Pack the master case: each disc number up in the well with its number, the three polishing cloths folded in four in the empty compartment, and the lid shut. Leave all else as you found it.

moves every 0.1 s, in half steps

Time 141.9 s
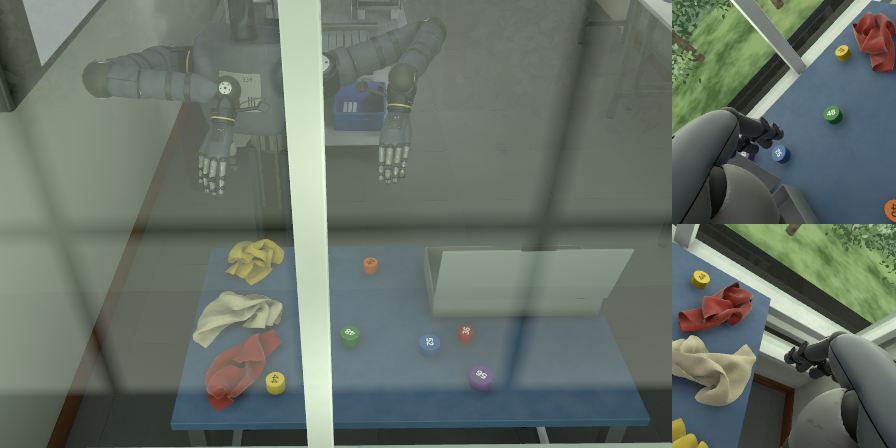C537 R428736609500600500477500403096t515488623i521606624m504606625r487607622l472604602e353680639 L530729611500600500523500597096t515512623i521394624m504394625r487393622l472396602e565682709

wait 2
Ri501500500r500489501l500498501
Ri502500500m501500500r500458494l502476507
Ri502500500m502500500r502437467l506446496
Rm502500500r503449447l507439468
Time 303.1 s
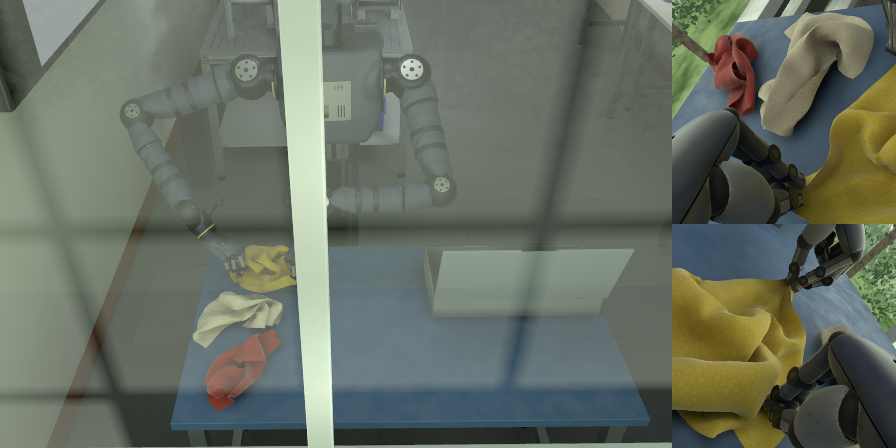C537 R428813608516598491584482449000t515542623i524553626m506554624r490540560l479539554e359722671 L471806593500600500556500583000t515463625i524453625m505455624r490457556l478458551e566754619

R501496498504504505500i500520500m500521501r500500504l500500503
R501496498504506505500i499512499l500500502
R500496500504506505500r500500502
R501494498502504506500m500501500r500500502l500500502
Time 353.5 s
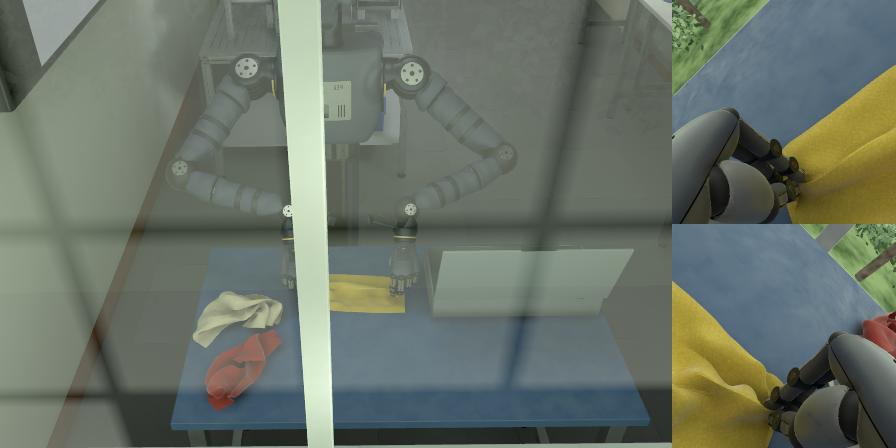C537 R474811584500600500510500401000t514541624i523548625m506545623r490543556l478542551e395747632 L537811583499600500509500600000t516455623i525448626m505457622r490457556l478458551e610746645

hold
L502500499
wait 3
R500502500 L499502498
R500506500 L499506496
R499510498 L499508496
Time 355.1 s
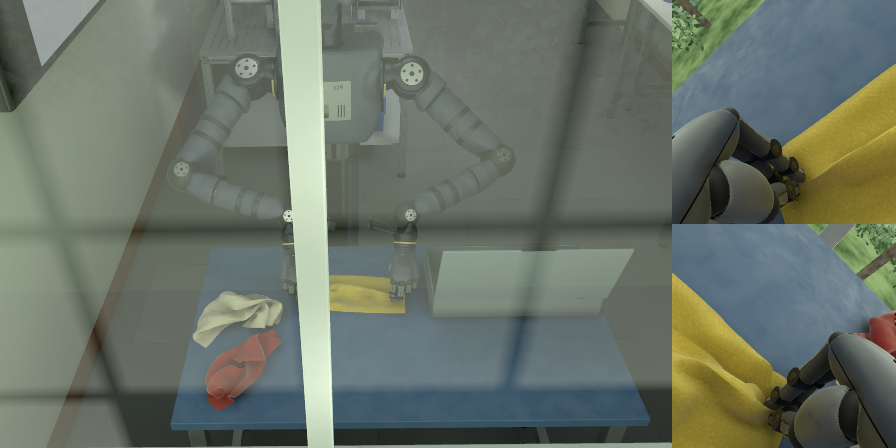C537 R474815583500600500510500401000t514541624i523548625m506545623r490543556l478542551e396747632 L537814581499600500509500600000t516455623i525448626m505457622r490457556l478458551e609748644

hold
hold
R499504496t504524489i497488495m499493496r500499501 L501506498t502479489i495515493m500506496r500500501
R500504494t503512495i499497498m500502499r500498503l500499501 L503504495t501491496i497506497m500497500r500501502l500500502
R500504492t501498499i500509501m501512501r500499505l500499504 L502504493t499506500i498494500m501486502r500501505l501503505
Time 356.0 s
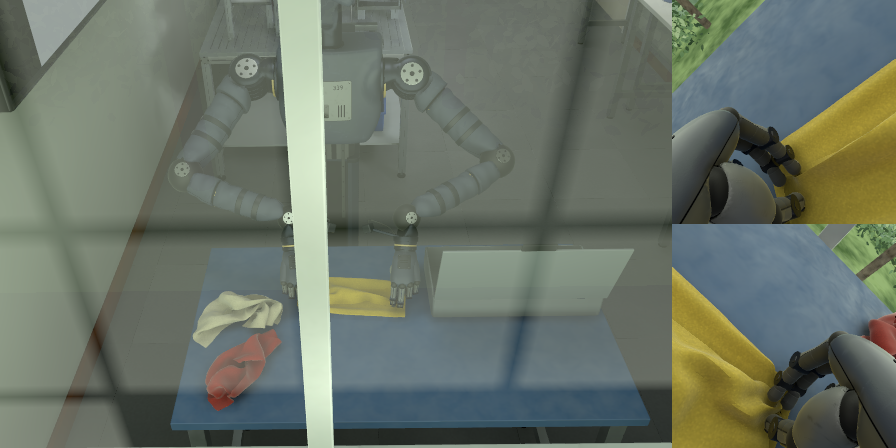C537 R474815581500600500510500401011t515534624i523560624m507559625r490541563l478540556e396747632 L537815579500600500509500600015t515469625i524438625m506440625r490459562l479461559e608748644

R500502492t501490500i499512499m499505500r500500502 L500502492t500503500i499496499m500494500r500500502l500500501
R500502492t501485500i499515499m499511500r500500502l500500502 L500500492t500505499i500494500m500488500r500500502
R500502492t500487500i500508500m499510500r500500502 L500500494i501498501m500490501r500500502
R500502492t500487500i501502502m500513500l500500501 L500500494t500507500i501495501m500488500
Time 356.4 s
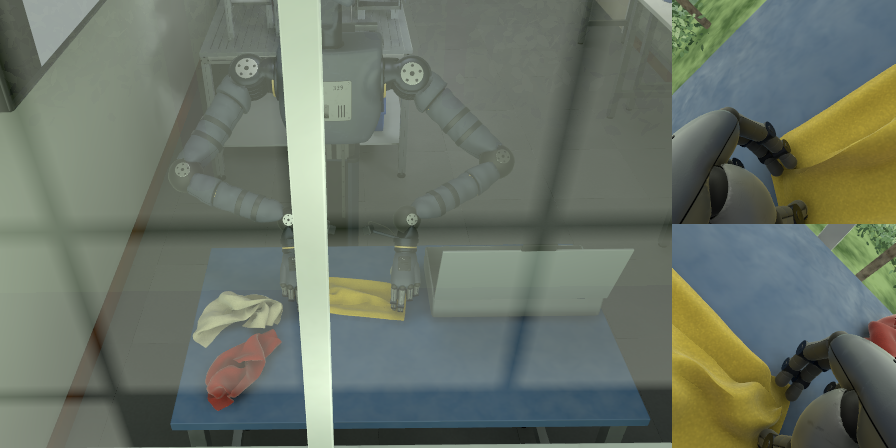C537 R474815579500600500510500401036t516521624i522576623m506569625r490541565l478540558e397747631 L537815578500600500509500600029t515474624i523432625m506430625r490459565l479461559e608748643

R500502494t500487500i502500502m500512500r500499501l501500501 L498500494m500495500r500501501
R500502494m500510501 L498502494t500506500i500494500m500494500r500501501
R500502492t500499501m500504501 L500502494
Rt500513500i500499500m500494500r500500499 L501500496
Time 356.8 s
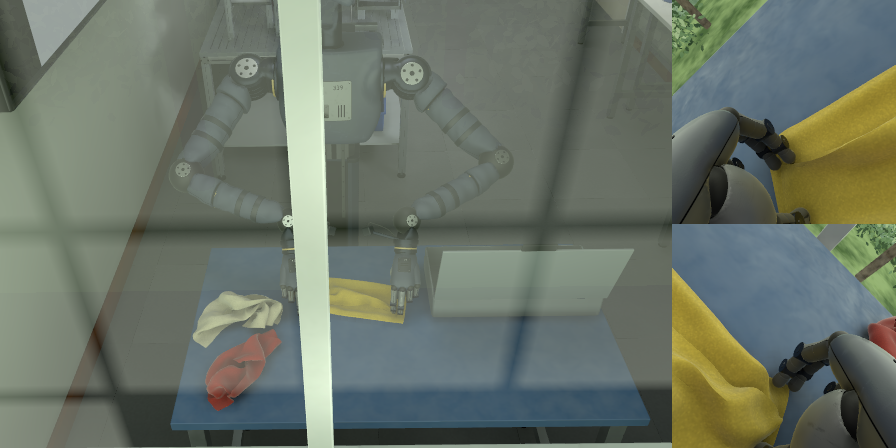C537 R474815578500600500510500401051t516511624i524574625m506580625r490540566l479539559e397747631 L537815576500600500509500600042t515481624i524425625m506423625r490460566l479461559e607748642

Rt501525497i499494499m500488498r500500497l500500498 Lm500498501
R500502500t502532493i499489498m500485496 Lm500499501
Rt501523494i499490498m500489497r500500497l501500497 Lm500500501
Rt500507499i500495500m500495500r500500497
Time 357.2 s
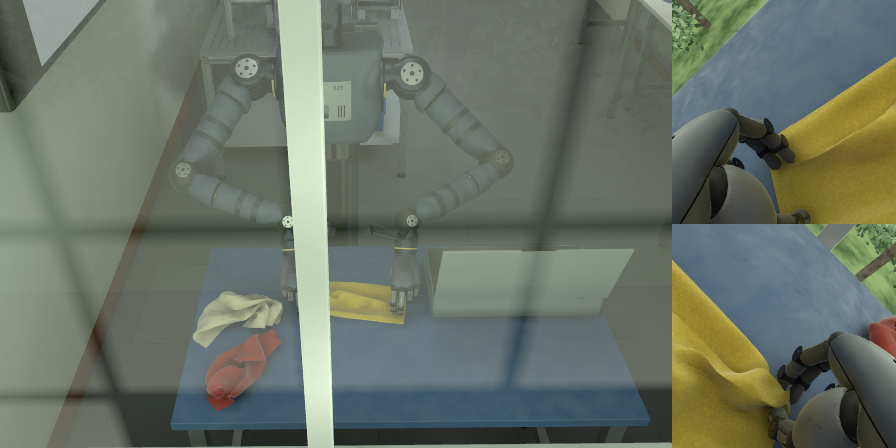C537 R474815578500600500510500401007t517542618i523564623m506564622r490540563l479540557e397747631 L537815576500600500509500600043t515482624i523424625m506423625r490460566l479461559e607748642

Rt499496503i500499501m500499502r500500497l501501498 Lm500501500
Rt499492504i500501501r500500497l500500498
Ri500500501r500500497l500500498 Lm500501500
Rt499496502m500500501r500501497l500500498
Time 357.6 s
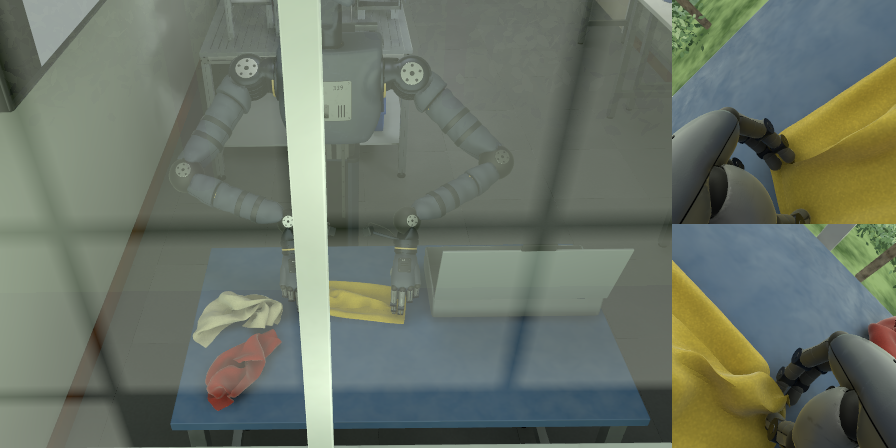C537 R474815578500600500510500401014t516535622i523564624m506564624r490540559l479540554e397747631 L537815576500600500509500600043t515482624i523424625m506423625r490460566l479461559e607748642

Rt499496501i501500501r500501499l500501499 Lm500501500
Rr499502500 Lm500501500
Rr499501502l500500502
Rt500498501r500500503 Lm500501500
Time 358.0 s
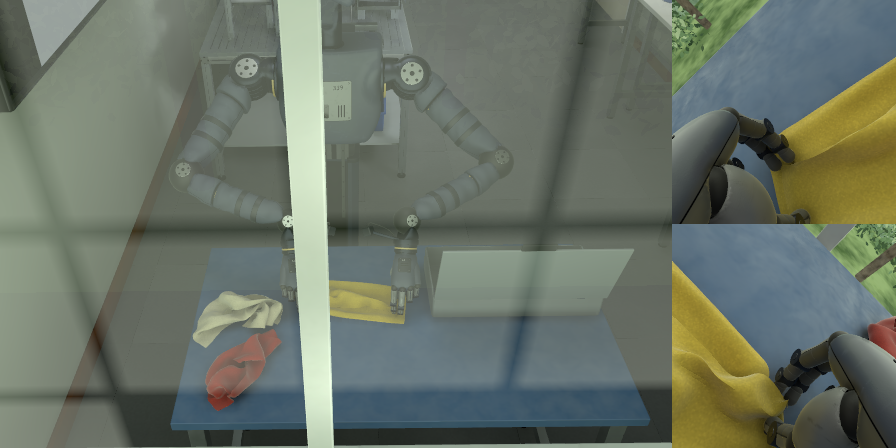C537 R474815578500600500510500401016t515532623i523563625m506565624r490541560l478541554e397747631 L537815576500600500509500600043t515482624i523424625m506424625r490460566l479461559e607748642

Ri500501500r500500502 Lt500502500i500498500m500499500
R500496500t500496501i500504501m501502501r500500502l500500502 L500496500
R500492500t500489501i500509501m501508501r500499503l501499503 L500490500
R500482500t500486501i500512501m500512501r500499505l501499504 L499482498
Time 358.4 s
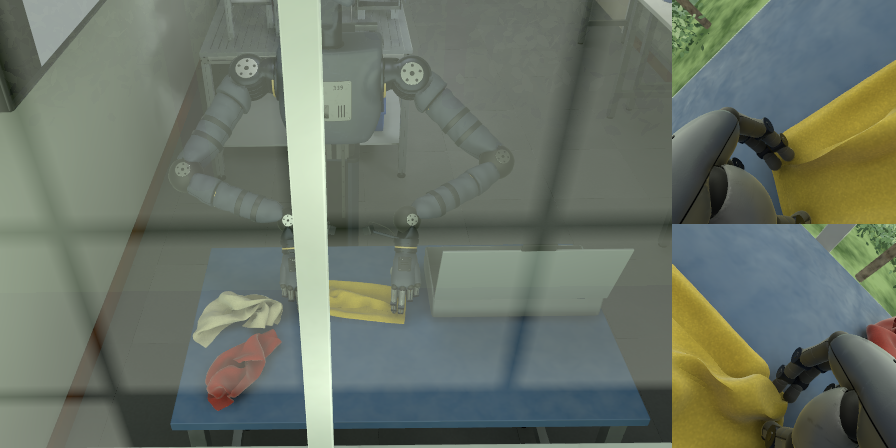C537 R474814578500600500510500401028t515526624i523569626m507569625r490540563l479540557e397747631 L537813576500600500509500600046t515483624i524423625m506423625r490460566l479461559e607748642

R500476500t500488500i500510500m500510500r500499503 L500476500e504486493
R497472503r500500502 L501472502
R495470506 L504470505
R492466509 L505466509
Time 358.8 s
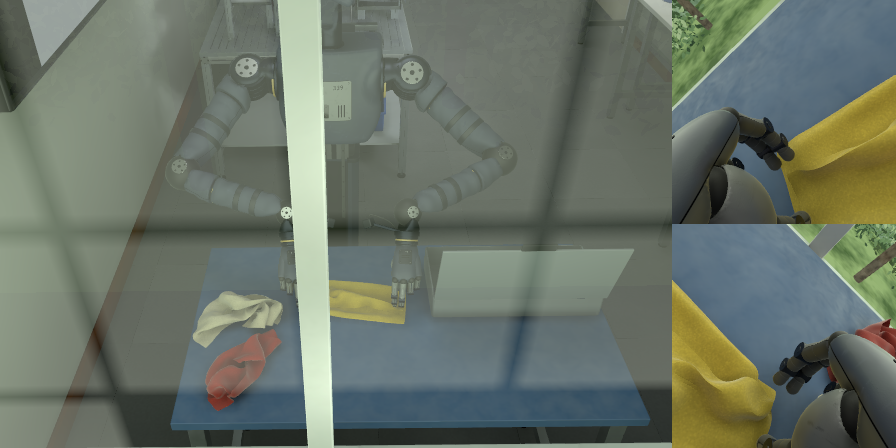C537 R474807579500600500510500401045t515517624i524577626m506577625r490540566l479539559e396745630 L538807577500600500509500600046t515483624i524423625m506423625r490460566l479461559e609745642

R491462511e484478496 L504464513
R489462514 L505462515
R489464514 L506462513
R489464514 L506464513
